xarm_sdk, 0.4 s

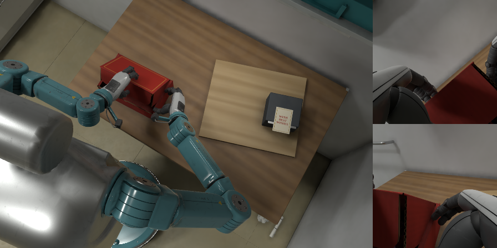R 403 -117 90, 7 67 -74, 99 -15 -4, 66, tips 17 7 125, 21 87 126, 4 89 125. L 397 -6 155, 40 -7 -92, -91 9 -40, 43, tips 14 -17 124, 21 -76 125, 4 -76 125. Base. Camera 34 -368 1328, 25 11 -96, 38 -92 0
right.set_servo_cartesian([402.9, -117.5, 90.4, -176.8, -42.3, 79.2])
right.set_gripper_position(584)
right.move_thumb(16.6, 7.0, 124.8)
right.move_index(21.1, 86.9, 125.6)
right.move_middle(3.7, 88.9, 125.3)
left.set_servo_cartesian([397.2, -5.7, 155.4, -156.3, -1.3, -96.5])
left.set_gripper_position(384)
left.move_thumb(14.2, -17.3, 124.2)
left.move_index(21.2, -75.6, 125.3)
left.move_middle(4.1, -75.8, 125.3)
base.move(0.0, 0.0, 0.0)

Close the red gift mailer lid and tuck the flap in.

right.set_servo_cartesian([402.5, -116.2, 87.1, -176.8, -42.0, 79.1])
right.set_gripper_position(615)
right.move_thumb(15.2, 5.2, 124.8)
right.move_index(21.1, 89.2, 125.7)
right.move_middle(3.7, 89.6, 124.9)
left.set_servo_cartesian([388.0, -3.9, 130.1, -148.4, -0.3, -95.9])
left.set_gripper_position(252)
left.move_thumb(14.3, -19.9, 123.6)
left.move_index(20.2, -74.6, 126.3)
left.move_middle(4.1, -74.9, 125.1)
base.move(-0.2, 0.0, 0.0)
